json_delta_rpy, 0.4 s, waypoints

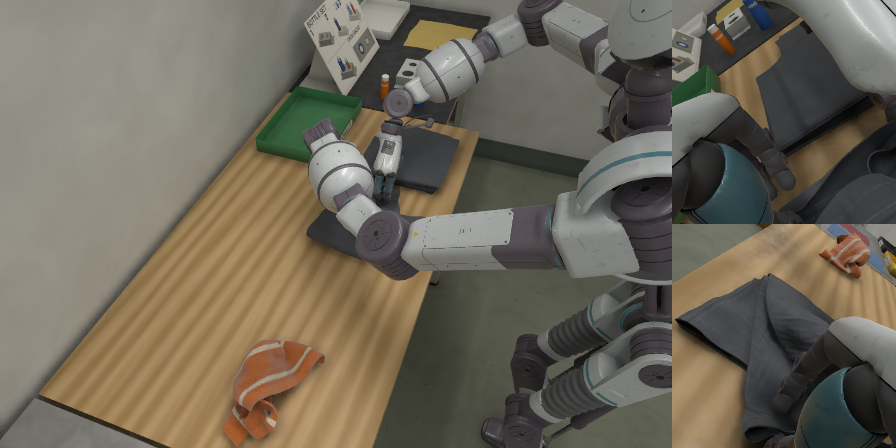R 584 -287 36, 1 0 -100, 1 100 0, 23, tips 21 37 153, 30 82 155, 6 79 154. L 718 -288 39, 1 0 -100, 1 100 0, 23, tips 21 -37 153, 30 -80 154, 6 -80 155. Base. Camera 275 949 1136, 25 -67 -70, -94 -35 0

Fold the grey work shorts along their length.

{"right": {"position": {"x": 0.2, "y": -3.8, "z": 0.6}, "grip": 0.21, "thumb": {"thumb_x": -0.3, "thumb_y": -1.4, "thumb_z": -0.2}, "index": {"index_x": 0.3, "index_y": -0.5, "index_z": -1.1}, "middle": {"middle_x": -0.1, "middle_y": 2.3, "middle_z": 0.0}}, "left": {"position": {"x": 0.0, "y": -3.7, "z": -0.2}, "rotation": {"roll": -0.2, "pitch": 0.0, "yaw": -0.1}, "grip": 0.21, "thumb": {"thumb_x": -0.2, "thumb_y": 0.9, "thumb_z": 0.1}, "index": {"index_x": 0.3, "index_y": -1.0, "index_z": 0.0}, "middle": {"middle_x": 0.0, "middle_y": -0.8, "middle_z": 0.0}}, "base": {"forward": 0.1, "left": 0.0, "turn_left": 0.0}}
